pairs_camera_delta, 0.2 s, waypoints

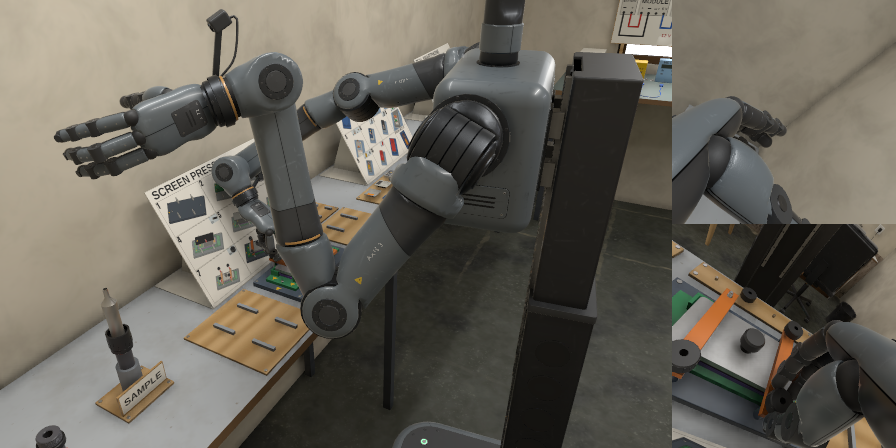R -154 67 1298, 3 88 48, 78 28 -56, 23, tips 17 27 124, 25 67 125, 6 66 125, -13 40 66. L -296 -129 664, -93 2 36, 28 -61 75, 96, tips 17 13 122, 29 -106 123, 6 -107 125, -18 -107 121. Base. Camera 1545, -3 -88 -48

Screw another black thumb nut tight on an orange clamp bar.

R: position x=+1 y=+0 z=+0 rotation rx=+0.8 ry=+9.5 rz=+5.4 grip=-4 thumb thumb_x=+0 thumb_y=+2 thumb_z=+0 index index_x=+0 index_y=-1 index_z=+0 middle middle_x=+0 middle_y=-1 middle_z=+0 ring ring_x=+0 ring_y=+0 ring_z=+0 | L: position x=+0 y=+0 z=+0 | base forward=+0 left=+0 turn_left=+0.0
